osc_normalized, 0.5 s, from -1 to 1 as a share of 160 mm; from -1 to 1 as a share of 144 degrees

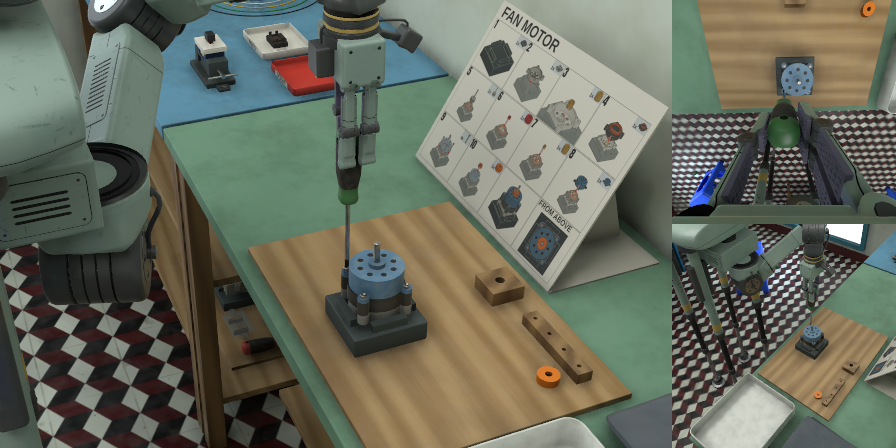R 545 31 277, 0 0 -100, -3 -100 0, 31. Base. Camera 122 -944 864, 32 77 -55, 92 -38 0

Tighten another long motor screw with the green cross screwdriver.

[-0.012, -0.015, -0.001, -0.002, -0.001, -0.435, 0.63, 0.000, 0.000, 0.000]
